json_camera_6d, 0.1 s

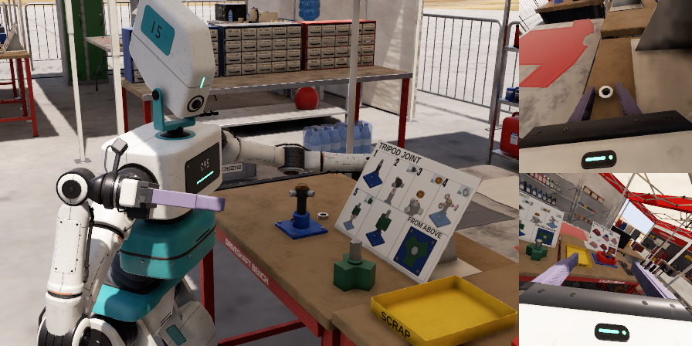R -78 57 1119, 99 13 1, 2 -5 -100, 128. L 532 155 1849, 50 73 -46, -80 19 -57, 50. Base. Camera 743, 0 -95 -31
{"right": {"position": [-0.078, 0.057, 1.119], "rotation": [0.128, -0.990, 0.051, 0.021, -0.048, -0.999], "gripper": 0.128}, "left": {"position": [0.532, 0.155, 1.849], "rotation": [0.332, -0.659, -0.675, -0.797, 0.187, -0.574], "gripper": 0.050}, "base": [0.000, 0.000, 0.000]}

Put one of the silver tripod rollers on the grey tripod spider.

{"right": {"position": [-0.078, 0.057, 1.119], "rotation": [0.128, -0.991, 0.051, 0.021, -0.049, -0.999], "gripper": 0.128}, "left": {"position": [0.533, 0.158, 1.849], "rotation": [0.333, -0.660, -0.673, -0.795, 0.187, -0.577], "gripper": 0.050}, "base": [0.000, 0.000, 0.000]}
